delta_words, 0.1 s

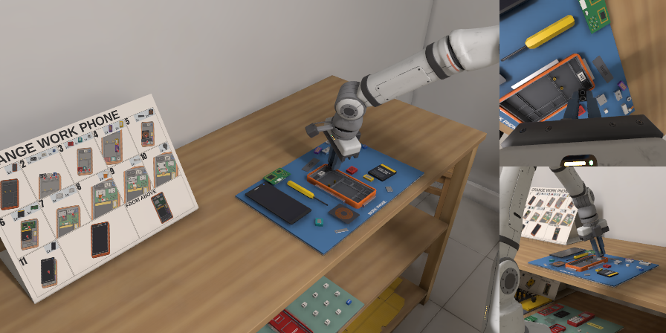R 223 723 1046, -5 96 28, -34 -28 90, 14. Camera 775, 0 58 82, 100 0 0

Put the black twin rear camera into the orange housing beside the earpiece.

R left 33 down 3 near 18 tipaway 5 ccw 17 tipleft 2 close 1
